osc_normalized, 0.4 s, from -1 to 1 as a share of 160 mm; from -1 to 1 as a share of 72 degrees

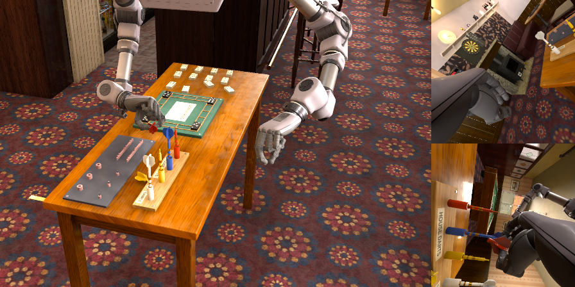R 136 -76 150, 82 44 -38, -36 89 26, 1, tips 15 33 108, 21 53 109, 5 45 63, -12 42 56, -28 40 51. L 350 301 213, 43 -6 -90, -55 78 -31, 12, tips 15 -33 124, 22 -61 125, 5 -60 125, -11 -40 66, -27 -38 59. Base. Camera 1472 305 940, -85 -11 -52, -15 99 2

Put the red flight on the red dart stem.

[-0.275, 0.325, 0.195, 0.084, -0.249, 0.130, 1.00, 0.000, 0.000, 0.000, 0.000, 0.000, 0.000, 0.000, 0.000, 0.000, 0.000, 0.000, 0.000, 0.000, 0.000, 0.000, 0.000, 0.000, 0.000, 0.000, 0.000, 0.000, 0.74, 0.000, 0.000, 0.000, 0.000, 0.000, 0.000, 0.000, 0.000, 0.000, 0.000, 0.000, 0.000, 0.000, 0.000, 0.000, 0.000, 0.000, 0.000]
